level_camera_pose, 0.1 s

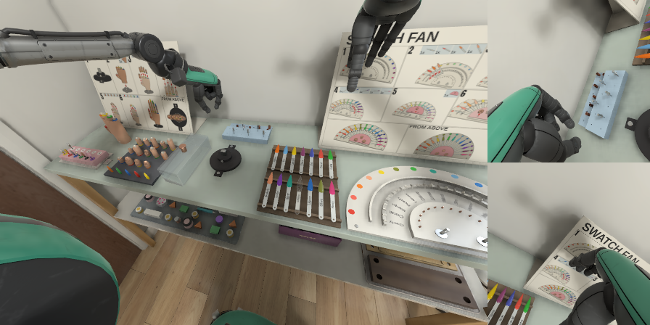R 201 148 371, 0 100 0, 41 0 91, 96, tips 15 -12 123, 21 106 124, 4 106 125, -13 107 122, -28 104 102. L -123 264 505, -4 98 19, -82 7 -57, 5, tips 15 -32 124, 16 -61 125, 7 -44 74, -9 -40 66, -21 -39 59. Camera 404, -7 71 70, 100 10 0
R550537343500600500541500591096t500500500i500500500m500500500r500500500l500500500 L469566376496598519418507443005t500500500i500500500m500500500r500500500l500500500

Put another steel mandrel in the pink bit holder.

L479574381498598520414509450005t500499500l500500499
